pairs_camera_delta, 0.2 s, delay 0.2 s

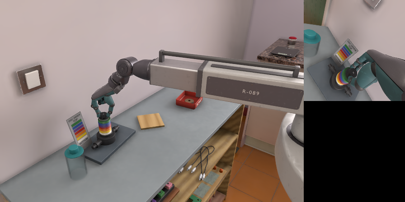R -194 51 1002, 2 88 47, -98 -8 18, 22, tips 14 29 121, 24 64 123, 6 66 122, -8 29 71, -16 31 61. Base. Camera 1535, -1 -87 -48

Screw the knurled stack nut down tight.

position x=+0 y=-2 z=-1 rotation rx=+1.0 ry=+44.3 rz=+24.2 grip=-15 thumb thumb_x=+2 thumb_y=+11 thumb_z=-3 index index_x=-1 index_y=-7 index_z=-2 middle middle_x=+1 middle_y=-6 middle_z=-2 ring ring_x=+0 ring_y=-1 ring_z=-5 little little_x=+0 little_y=-1 little_z=-3 | base forward=+0 left=+0 turn_left=+0.0
